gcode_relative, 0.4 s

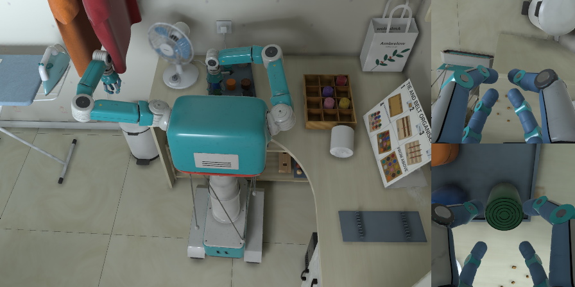R 400 62 102, 1 0 -100, -81 59 0, 60, tips 0 -37 123, 36 0 123, 0 37 123, -37 0 123. L 279 558 198, -1 1 -100, 60 80 0, 20, tips 0 17 123, 17 0 123, 0 -17 123, -17 0 123. Base. Camera -1026 -188 1621, 57 11 -81, 10 -99 -7

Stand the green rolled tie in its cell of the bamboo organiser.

T1 G91 G1 X-1.0 Y-3.2 Z-32.3 A0.0 B0.0 C0.0 S60.0
T2 G91 G1 X0.0 Y0.0 Z0.0 A0.0 B0.0 C0.0 S19.7
